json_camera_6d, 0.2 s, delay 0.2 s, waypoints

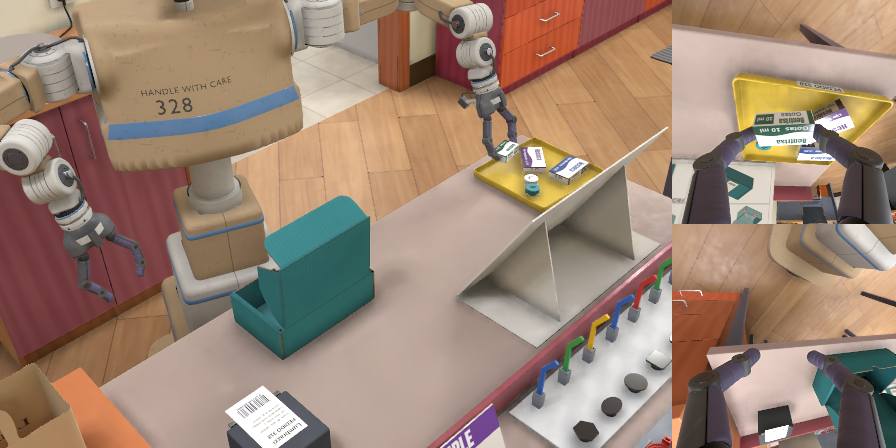R -391 107 1448, 39 76 52, 69 -61 39, 54, tips 0 -36 146, 0 35 147. L 395 -178 1846, 35 87 34, 63 -49 61, 59, tips 0 39 146, 0 -37 147. Base. Camera 1846, -5 -80 -60
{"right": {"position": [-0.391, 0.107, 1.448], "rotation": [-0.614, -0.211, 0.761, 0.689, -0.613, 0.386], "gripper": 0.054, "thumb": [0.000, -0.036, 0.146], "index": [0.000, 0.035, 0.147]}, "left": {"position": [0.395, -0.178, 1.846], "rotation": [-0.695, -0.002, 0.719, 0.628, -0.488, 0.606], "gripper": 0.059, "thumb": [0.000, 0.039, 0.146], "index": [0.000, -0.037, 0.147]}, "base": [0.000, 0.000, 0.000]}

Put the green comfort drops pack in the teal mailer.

{"right": {"position": [-0.391, 0.107, 1.449], "rotation": [-0.604, -0.207, 0.769, 0.695, -0.609, 0.382], "gripper": 0.054, "thumb": [0.000, -0.036, 0.146], "index": [0.000, 0.035, 0.147]}, "left": {"position": [0.346, -0.151, 1.771], "rotation": [-0.694, -0.004, 0.720, 0.629, -0.489, 0.604], "gripper": 0.045, "thumb": [0.000, 0.027, 0.144], "index": [0.000, -0.021, 0.144]}, "base": [0.000, 0.000, 0.000]}
